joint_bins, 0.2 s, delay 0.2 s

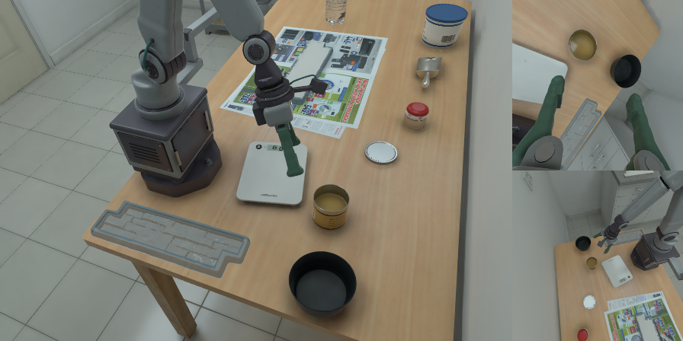R joints 10 15 134 -22 13 -12, 365 -84 235, 32 -14 -94, 34 -91 25, 100. Camera 532 -579 750, -31 61 -73, 92 38 -8

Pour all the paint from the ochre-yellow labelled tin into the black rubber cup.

147 161 139 103 66 128 255
